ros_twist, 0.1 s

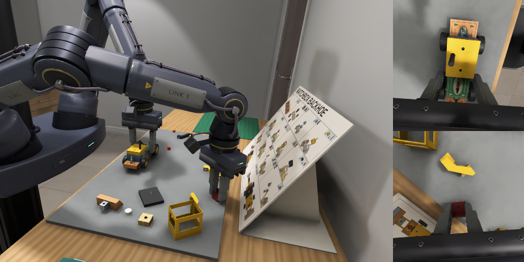R 658 -125 29, 0 0 -100, -76 65 0, 22. L 400 10 52, 0 4 -100, -100 -1 0, 51. Base. Camera 686 -622 369, -17 92 -35, 98 21 7

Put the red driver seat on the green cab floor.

right_twist: {linear: {x: -0.016, y: 0.012, z: 0.055}, angular: {x: 0.00, y: 0.02, z: 0.04}}
right_gripper: {position: 0.018}
left_twist: {linear: {x: -0.003, y: 0.000, z: 0.071}, angular: {x: 0.00, y: 0.00, z: 0.00}}
left_gripper: {position: 0.051}
cmd_vel: {linear: {x: 0.000, y: 0.000}, angular: {z: 0.00}}
